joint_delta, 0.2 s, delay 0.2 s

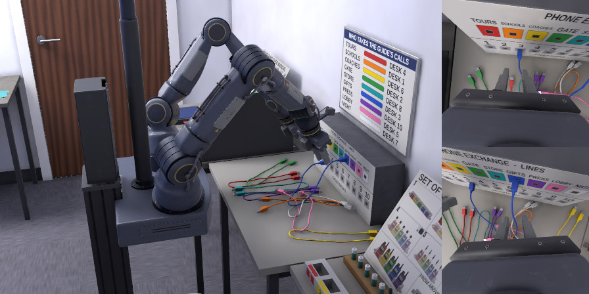R joints -14 40 6 98 -48 30 35, 562 -59 174, 42 13 -90, 29 -96 0, 28. L joints -23 42 -16 102 -53 17 56, 575 133 141, 50 0 -87, 0 -100 0, 28. Torso joints 531. Base. Camera -91 -1559 938, 18 90 -40, 98 -21 -3

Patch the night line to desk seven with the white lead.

R654479608626509479219492 L498486499516495502504500 B500500500
